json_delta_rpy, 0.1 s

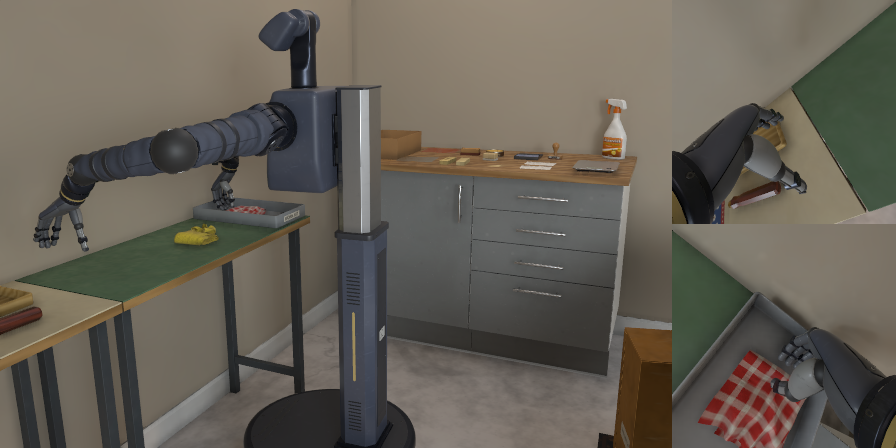R 590 -442 36, -34 3 -94, 94 -9 -34, 30, tips 15 24 125, 21 70 125, 4 69 126, -13 70 122, -27 72 109. L 493 469 145, -1 0 -100, -99 10 1, 96, tips 15 12 123, 21 -106 124, 4 -106 126, -13 -107 121, -28 -105 102. Base. Camera -706 1667 585, 36 -90 -25, -93 -37 -2

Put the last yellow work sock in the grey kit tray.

{"right": {"position": {"x": 2.6, "y": 0.2, "z": 12.3}, "rotation": {"roll": -0.4, "pitch": -3.3, "yaw": 0.0}, "grip": 0.37, "thumb": {"thumb_x": 0.1, "thumb_y": -4.4, "thumb_z": 0.2}, "index": {"index_x": 0.0, "index_y": 3.1, "index_z": 0.8}, "middle": {"middle_x": -0.2, "middle_y": 4.3, "middle_z": -0.5}, "ring": {"ring_x": 0.0, "ring_y": 3.9, "ring_z": 0.0}, "little": {"little_x": -0.3, "little_y": 4.0, "little_z": 0.0}}}
